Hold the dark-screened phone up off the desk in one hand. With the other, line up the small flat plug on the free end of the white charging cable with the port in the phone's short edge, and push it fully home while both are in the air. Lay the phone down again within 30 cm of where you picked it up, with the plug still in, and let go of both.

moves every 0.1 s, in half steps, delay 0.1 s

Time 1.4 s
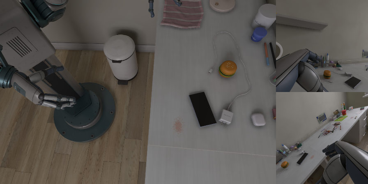C565 R436622313572554544543515411093t515490622i521603619m504605623r487605619l472601598e315575277 L517639404525556421411546504093t515510622i521397619m504395623r487394619l472398598e457571388

hold
R500504500 L500504500
R500514500e500514500 L500514500e500514500
R500528500e500530500 L500528500e498530500
R500540500e500540500 L500540500e500540500
R500550498e502544498 L500550500e503544504
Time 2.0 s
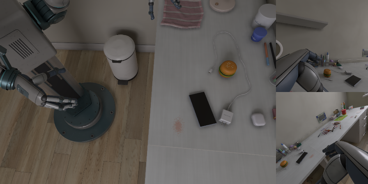C565 R436627314572554544543515411093t515490622i521603619m504605623r487605619l472601598e315578277 L517644404525556421411546504093t515510622i521397619m504395623r487394619l472398598e458574388

R500552500e504544499 L500552500e503544504
R500546500e502542500 L500546500e502544502
R500540500e500540500 L500540500e500542498
R500540500e500542500 L500538500e500540498
R500540500e500542500 L500538500e498540500
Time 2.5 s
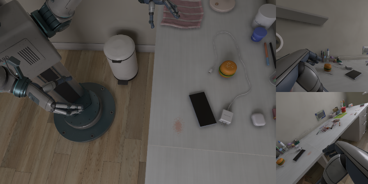C565 R436639313572554544543515411093t515490622i521603619m504605623r487605619l472601598e315589277 L517657404525556421411546504093t515510622i521397619m504395623r487394619l472398598e458586389

R500542500e500542500 L500542500e500542500
R500538500e500542500 L500540500e500542498
R500538500e500540500 L500540500e500540500
R500540500e500540500 L500538500e498540500
R500540500e500540502 L500538500e498540498
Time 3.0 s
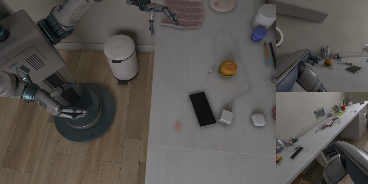C565 R436650313572554544543515411093t515490622i521603619m504605623r487605619l472601598e315601277 L517668404525556421411546504093t515510622i521397619m504395623r487394619l472398598e458597389

R500530500e496538503 L500530500e495538495
R500518500e496526503 L500518500e495526495
hold
hold
R500500500
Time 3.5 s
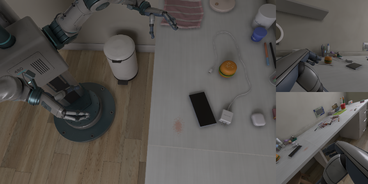C565 R436656313572554544543515411093t515490622i521603619m504605623r487605619l472601598e314609278 L517673404525556421411546504093t515510622i521397619m504395623r487394619l472398598e457605388

hold
hold
Lt519489499
Lt519487501
Lt518474503
Lt513469500
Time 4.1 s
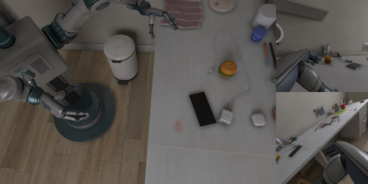C565 R436656313572554544543515411093t515490622i521603619m504605623r487605619l472601598e314608278 L517673404525556421411546504092t529502622i521397619m504395623r487394619l472398598e457605388

Lt511471498
Lt510482497
Lt508490497
Lt507495497
Lt508498497
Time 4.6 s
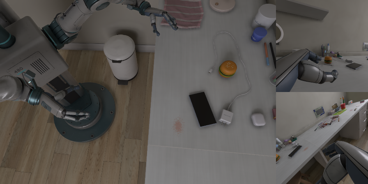C565 R436656313572554544543515411093t515490622i521603619m504605623r487605619l472601598e314608278 L517673404525556421411546504057t547468621i521397619m504395623r487394619l472398598e457605388

Lt508499497
Lt507498497
Lt507498497
L500500498t507498496
R500502498496498498500 L504502486502502498500t507498496
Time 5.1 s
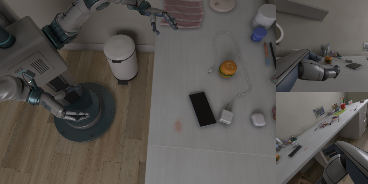C565 R436656313572554544543515411093t515490622i521603619m504605623r487605619l472601598e314608278 L517673404525556421411546504054t558465617i521397619m504395623r487394619l472398598e457605388

R501506492491498495500 L510502471506502497500t507498496
R500510486485496492500 L514502449513504494500t506497496
R500514482481494490500 L519504432517506492500t506497496
R501518478476492485500 L525506414522508489500t507497495
R501522474472490482500 L530506403524510487500t510496492
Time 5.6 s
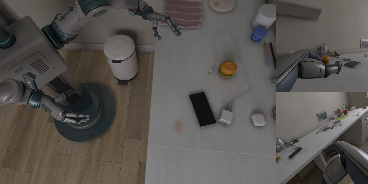C565 R436658311574554540546503411093t515490622i521603619m504605623r487605619l472601598e314610276 L520674394525561425413549511051t568461610i521397619m504395623r487394619l472398598e455605379

R500522472470490482500 L531506395524510487500t512496490
R500522472470490484500 L529506395524510487500t512495489
R501522474470490482500 L529506397524510487500t511494488
R501522474470490482500 L529506397526510487500t510494487
R502522472470490482500 L529506395526508487500t509494487
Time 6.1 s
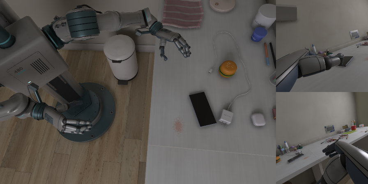C565 R436664303579551533553468421093t515490622i521603619m504605623r487605619l472601598e312622269 L529677364527575439423554533043t587454594i521397619m504395623r487394619l471399598e445612355

R500522472468490482500 L530506393524508487500t508494487
R500522472470490482500 L529506397524510487500t506494488e466534449
R501520474470490482500 L531508397524510487500t505494489e471532458
R501522474470490482500 L531510397524510487500t504495490e478508481
R502522472470490482500 L528510403524508487500t503496492e490488503
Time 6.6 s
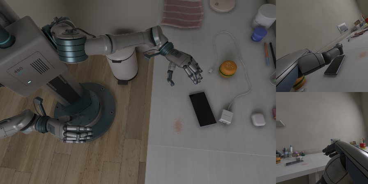C565 R437670295585546527552440440093t515490622i521603619m504605623r487605619l472601598e309635265 L537680336531584455433553552034t598444575i521397619m504395623r487394619l471399598e437619343

R502522472468490482500 L522520422520506488500t502497493e499492506
R499522474468490482500 L515534445513506492500t502497494e511498507
R501522474470490482500 L509538473t502498495e515504506
R502522472470490482500 L505530493502500498500t501498495
R501522474470488482500 L500518502t502499496
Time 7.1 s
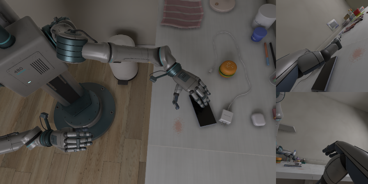C565 R437675288589539523545419462093t515490622i521603619m504605623r487605619l472602598e308644263 L542686321535587464439550562029t601440565i521397619m504395623r487394619l471399598e438618344

R499522474468488482500
R499522474470490482500
R501522474472490484500e515520496 Lt502501499
R503520478473490487500 Lt502501499
R501516480477492487500 Lt503502499
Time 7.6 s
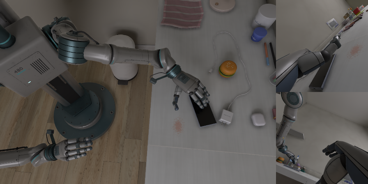C565 R438682280593530522532405494093t515490622i521603619m504605623r487605619l472602598e312651262 L542689321535587465439550562029t604440561i521397619m504395623r487394619l471399598e438619344

R500510486483494490500 Lt503502499
R501510492489496495500 Lt503502499
R500506496 Lt503503499
Lt502502499
Lt501501499
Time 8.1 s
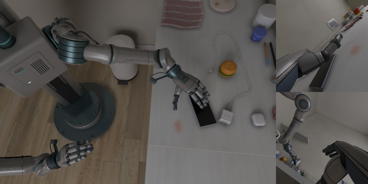C565 R438684277594526523526404506093t515490622i521603619m504605623r487605619l472602598e315652261 L542688321535587465439550562033t609444559i521397619m504395623r487394619l471399598e438619344

Lt501501499
L500502500
L500510500
L498518498t501501499
L498522498
L498522498
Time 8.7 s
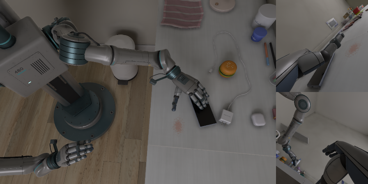C565 R438684277594526523526404506093t515490622i521603619m504605623r487605619l472602598e315652261 L542691321535587465439550562035t611445558i521397619m504395623r487394619l471399598e439620344

L498520500t501501499
L498518500t501501499
L500518500t501501499
L500516498t501501499
L500510500t501501498
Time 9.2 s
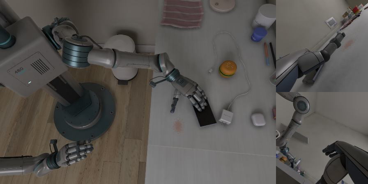C565 R438684277594526523526404506093t515490622i521603619m504605623r487605619l472602598e315652261 L541696321535587465439550562036t612446556i521397619m504394623r487394619l471399598e440623343

hold
hold
Lt501500499
hold
L502506500t500499499e517474524
L502508502t500500499e531448554
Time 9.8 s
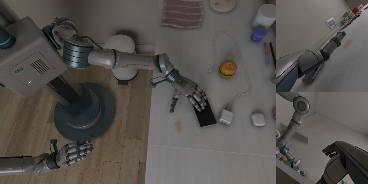C565 R438684277594526523526404506093t515490622i521603619m504605623r487605619l472602598e315651261 L541696320536586464439551561038t613447554i521396619m504392622r487394619l471399598e442621345

R502500500 L500508502e538444569
Lt500499500e539450577
Lt500499499e540458584
L498508500m500504501e539468588
L498508500501502504500t500500501e539478590
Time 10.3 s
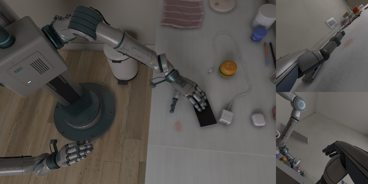C565 R438684277594526523526404506093t515490622i521603619m504605623r487605619l472602598e315651261 L542696321537586464440551561038t613446553i521395619m504391622r487394619l471399598e450610361

L498508500t500500501e539488590
Le537496587
L498510500t500501500e535506587
Lt500501501e532514583
L498510500e530520578
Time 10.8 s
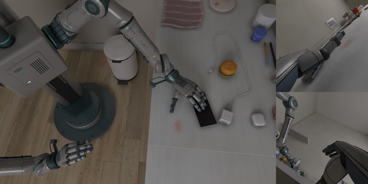C565 R438684277594526523526404506093t515490622i521603619m504605623r487605619l472602598e315651261 L542696320536586463439552561039t613446554i521395618m504391622r487394619l471399598e459608384

L494510499t500499500m500505501e523520561
L486512500t500499500e509506527
L476514499503496504500t500501500e491488489
L462512499503488504500t500501501m501506502e472470454
L450512500504480502500e452462431
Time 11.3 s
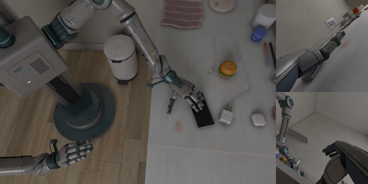C565 R438684277594526523526404506093t515490622i521603619m504605623r487605619l472602598e315651261 L537696320537586465437551558040t613447555i521394618m504390621r487393619l471399598e460607391

L441512503504476502500m501507502e441460422
L433510502504476502500
L431510501504476502500m500508502
L431510501502474502500
L431508501501474504500r500501500
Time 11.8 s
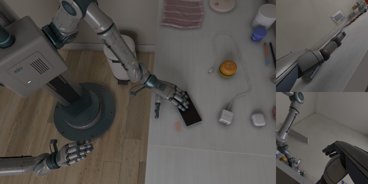C565 R438684277594526523526404506093t515490622i521603619m504605623r487605619l472602598e315651261 L520696320545586474426552542040t613447555i521394618m504390622r487393619l471399598e442598371

L431508501503474504500
L431508501504474502500
L432508499502474502500m500508502e425496458
L430508497502474502500r500501501e444494481
L434508498502476502500e466492498
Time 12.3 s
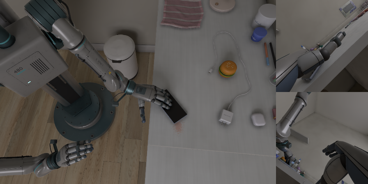C565 R438684277594526523526404506093t515490622i521603619m504605623r487605619l472602598e315651261 L501697320549586485418552523040t613447555i521395618m504390622r487393619l471399598e423595360

L439506500501478504500e481492504
L448508499503480504500e491494505
L462508499503484504500i501501500m500508502e501496504
L476508501501490504500e505498505
L488508502m500509502e506500503
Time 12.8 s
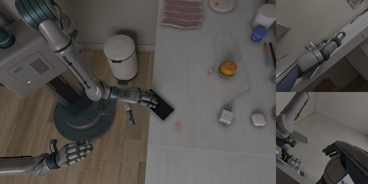C565 R438684277594526523526404506093t515490622i521603619m504605623r487605619l472602598e315651261 L489697320551586493415551510040t613447555i521395618m504390622r487393619l471399598e420594360

Le504502502
hold
hold
Rt500508500i500493502m500492500r500492500l500494503 L496508500502496502500
Rt500512500i500489503m500488500r500488500l500492504 L492508499501492504500m500510502r500500499
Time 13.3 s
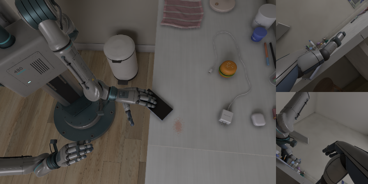C565 R438684277594526523526404506093t515490622i521603619m504605623r487605619l472601598e315651261 L489697320551586494415551510040t613447555i522395618m504390622r488393619l471399598e419594361

Rt500511500m500488500r500489500l500492504 L492508497500492504500i500501501
Rt500511500i500492502m500488500r500490499l501494503 L494506499500494504500
Rt500512500i500488501m500488500r500489500l501494503 L498496500r500502500
Rt500510500i500484501m500488500r500489500l501491503 L502482502
Rt500508500m500489500r500488500l500490503 L507464507m500502501r500501500
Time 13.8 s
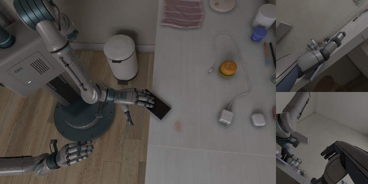C565 R438684277594526523526404506062t515509622i521586623m504585623r488587620l472590604e315651261 L487696319550586497414550506038t613447555i522395619m504394623r488394619l471399598e418594360

R502500502t500506500i500495500m500495500r500495500l500490503 L516450516500502502500i500501500m500498500
R509502507500498498500t500505500i500497500m500496500r500495500l500496501 L537458539501508506500
R518504516500494496500t500505500l500497501 L559474560503514510500
R535508529501490494500t500503499i500494499m500496499 L570488569503516510500
R547512540503486492500t500500499i500499500m500499500 L572490571503516510500
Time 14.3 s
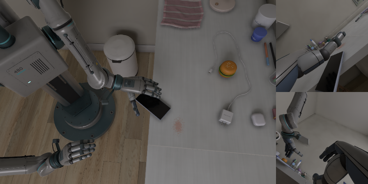C565 R440684280593524526524403506043t515518622i521576623m504577623r488577620l472580607e318652261 L497686329545589494412545513037t613447555i522397619m504395623r488394619l471399598e420587375

R558516552505484491500t500500499i500499500m500499500e574532501 L570490569503516510500e536494579
R565518559505480489500t501513497i500494499m500496499 L572490570501516510500e514496546
R571518561505480489500t500501501i500502500m500501500 L572490570501516510500e500498516
R571518561505480489500i500503500 L570488569503516510500e506500513
R565518559505480491500 L562490564503514508500e520504521
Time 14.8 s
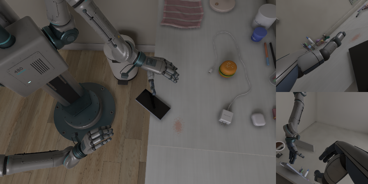C565 R457688295589514543513401505035t515524621i521573623m504574622r488577620l472579607e339660262 L516683348535593490411536528037t613447555i522397619m504395623r488394619l471399598e427585390

R560516554503482490500m500501500 L557492560503512506500e525506525
R556514549503486492500t500499500 L550494551503510506500e525508525
R560512550503486492500 L545494544501510506500e525508523
R564510550503488492500 L540494537501508506500e524508521
R570510553502494496500 L530496532501506504500e518508516
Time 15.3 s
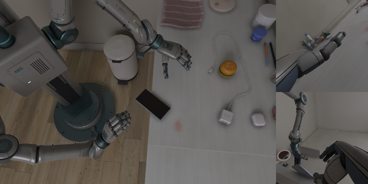C565 R474692310582505557504400503042t515519622i521576623m504576623r488577620l472579607e362669273 L530681362527596488412530538037t613447555i522397619m504395623r488394619l471399598e433587397

R572508553 L523496523502506502500e513506512
R563504544 L511496509e507504505
R554504539 L504498502e502500500
R539504525 Le500500498
R528502518
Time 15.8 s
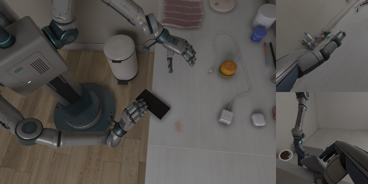C565 R490693323581503559503400502042t515519622i521576623m504576623r488577620l472579607e378676290 L534681366525596488413528541037t613447555i522397619m504395623r488394619l471399598e436589401

R521502513
R517500512500500500500
hold
hold
hold
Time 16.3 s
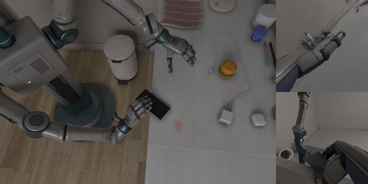C565 R494693326581503559503400502042t515519622i521576623m504576623r488577620l472579607e382678298 L534681366525596488413528541037t613447555i522397619m504395623r488394619l471399598e436589400

hold
Rt500508500i500493500m500493500r500494500l500494501
Rt500521499i501493500m499493501r498494502l499488501
Rt500521499i501485498m499493502r499493501l499488501
Rt501517498i500485497m500493501r499492501l499489500
Ri499485496m500492500r501490499l501492500
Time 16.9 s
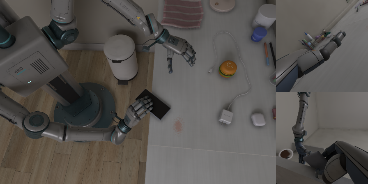C565 R494693326581503558503400502014t515537622i522565622m503569624r486570621l471567608e382678297 L534681366525596488413528541037t613447555i522397619m504395623r488394619l471399598e436589400

Rt501509498i499486495m501491499r501490499l502493499
Rt502514495i499486495m500493499r501493499
Rt503519492i499486494
Rt503521491i499486494r500498499l500499500
Rt504523490m501496499r500497499l500498500
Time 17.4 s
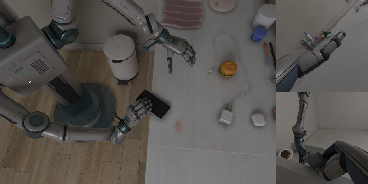C565 R494693326581503558503400502004t515539622i522557620m504559623r487560620l473559607e382678297 L534681366525596488413528541037t613447555i522397619m504395623r488394619l471399598e436589400

Rt504525489m501495498r501496498
Rt504527487m501494497r501495498l501496500
hold
R500492500e500494500 L500492500e500492500
R500480500e500480500 L500480500e500480500
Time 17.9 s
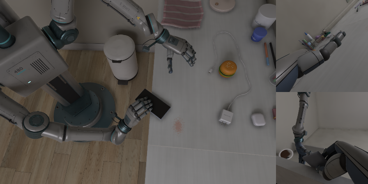C565 R494693326581504558503400502003t516539622i524557620m505559623r488558619l473557607e382677297 L534681366525596488413528541037t613447555i522397619m504395623r488394619l471399598e436588401

R500466500e500466500 L500464500e500466500
R500452500t498508496m499499500r499502501l499504501e499456496 L498452500e497458508
R500446500t497512494r499503502e497450492 L498448500e496454501
R500448500t497516491m498498501r498504502e499450494 L500450500e497456496
R500456502t499523488r500501500e500456498 L502456500e499458496
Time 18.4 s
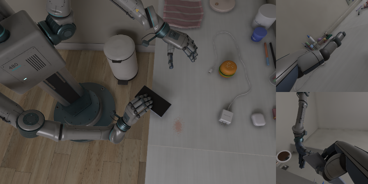C565 R494683326581504558503400502005t515537623i524555619m504558623r487558620l473558608e382668296 L533671366525596488413528541037t613447555i522397619m504395623r488394619l471399598e435580401

R500462502t502528485r501499499e500460500 L500460500e500460498
R500462500t504532483m501497499r501498499l500499500e500462500 L500462500e500460500
R500460500e500462500 L500462500e502460500
R500460500e500462500 L500462500e502460500
R500462500e500460502 L500462500e502460500
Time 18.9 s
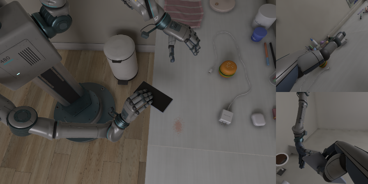C565 R494672326581504558503400502003t514539621i524557620m503559624r487560620l473560608e382657296 L534659366525596488413528541037t613447555i522397619m504395623r488394619l471399598e435569401

R498460500e500458500 L500460500e500458500
R500464502e502462502 L498464500e504460502
R500472500e503470508 L498474500e507464493
L500490502e505482491
Le500496496
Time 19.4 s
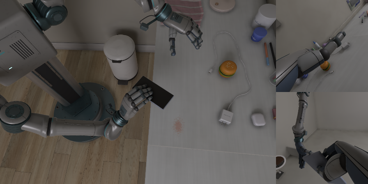C565 R494662326581504558503400502003t515540621i524557620m503559625r487560620l473559608e382647297 L533650366525596488413528541037t613447555i522397619m504395623r488394619l471399598e436558401

hold
hold
hold
Lt500499499l501501501
Lt499507508i499500500m500506500r500502501
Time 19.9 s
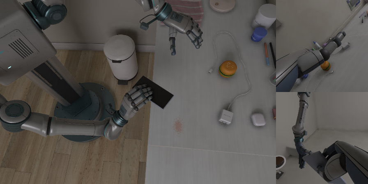C565 R494662326581503558503400502003t515540621i524557620m503559625r487560620l473559608e382647297 L534650366525596488413528541037t613447555i522397619m504395623r488394619l471399598e436557400

Lt490527531i497500500m500528498r500517503l501505503
Lt468543550i495500500m500549487r500545497l504527507
Lt440548554i495500500m501555474r502566473l507554496
Lt412539537m502541467r504555458l510559475
Lm502521476r503528465l508540470
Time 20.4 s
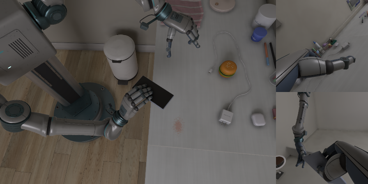C565 R494662326581503558503400502003t515540621i524557620m503559625r487560620l473559608e382647297 L534650366525596488413528541057t572495613i516396619m505450607r489451609l473438604e436557400

Lm501508488r502509482l508515477
Lm501503495r501503493l506503488
R500498500500502500500 L500500498500500502500t496495499i500505502r500502495l503502493e502500502
R500500496500508500500 L506506499501502504500t498489499i499511503e513506512
R501500490500514498500 L516514500503504506500t499489500i500511503m500500499e526514521
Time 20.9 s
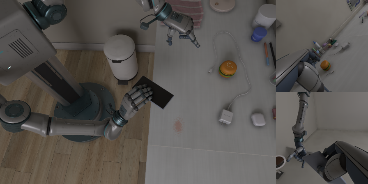C565 R494662326581503558503400502003t515540621i524557620m503559625r487560620l473559608e382647297 L534650366525596488413527541063t516508622i516397619m506464588r491469580l481467573e436557400

R501500490500516498500 L524520499505504509500t500490498i500510500e534520518
R501500490500516500500 L528522500505504509500t500492495i500508496e531516480
R501500490500516500500 L530520502505506509500t500489500i500510501m500501498r500500498l501500499e526514437
R501500488500518498500 L540528499508508513500t500501501i500499500m499500500r500500499l501500500e538530404
R501500488500522498500 L557544499512512520500t500499496i500500496
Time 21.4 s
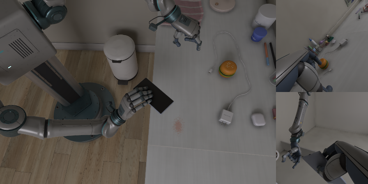C565 R495662323590503544503400501003t515540621i524557620m503559625r487560620l473559608e378648292 L541656366515599492413517547036t515490620i515415621m506464586r491469578l482468570e446564391

R504502484502524500500 L567556498515514524500t501491500i501510498m500500499r500501498l501500499
R506502485502524500500 L565558498515514524500t500503501i500499498m501500500r500500499l501500500
R504500486500526498500 L557556499513512522500t500501496i500498497r500500501
R502498486500526498500 L553556499512510518500t500493496i500505499m500500499r500500499l501500500
R502500486500526498500 L544556500507506511500t499502497i499498499m499500500r500500499l501499500
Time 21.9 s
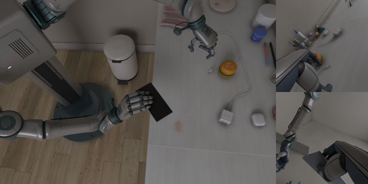C565 R496663318597502525502400500003t515540621i524557620m503559625r487560620l473559608e375651290 L555669366495600503418494557037t516491620i515415618m507464586r491469577l482468570e462583376

R504502486500524498500 L532554498t499503499i500498499m500500501r500499500l500499501
R504500486500522498500 L522544499500500498500t498505498i500495498r500500501
R501498490500520498500e493522509 L514532498m500500501e515528510
R501498494500514500500 L508518499t501500499
R500500498
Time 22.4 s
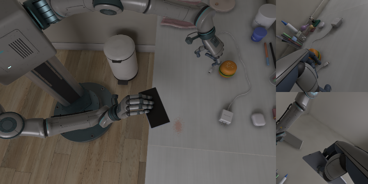C565 R498663314600501503501400499003t515540621i524557620m503559625r487560620l473559608e373656291 L563683366489599507420487559037t514491615i515414616m506464587r491469578l481468570e470600376

Lt501500500
hold
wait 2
L502502498498504498500
L502506496496508498500
L504510497495514495500
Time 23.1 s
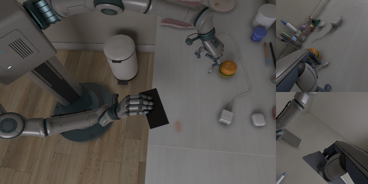C565 R498663314600501501501400499003t515540621i524557620m503559625r487560620l473559608e373656292 L563684366491599506421489560037t515491615i515414615m506464587r491469578l481467571e471601378

L507512495493516491500
L509514495491518491500
L506514497493518491500
L504516499495512493500
L502516496496506498500
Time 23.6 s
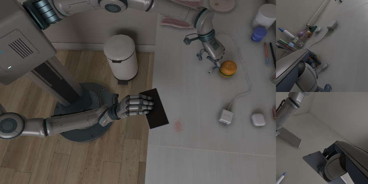C565 R498663314600501501501400499003t515540621i524557620m503559625r487560620l473559608e373656292 L565687365498600502430498571037t515491615i515414615m506464587r491469578l481467571e473603383

L502516498498504500500
L500516500
L500512500
hold
hold
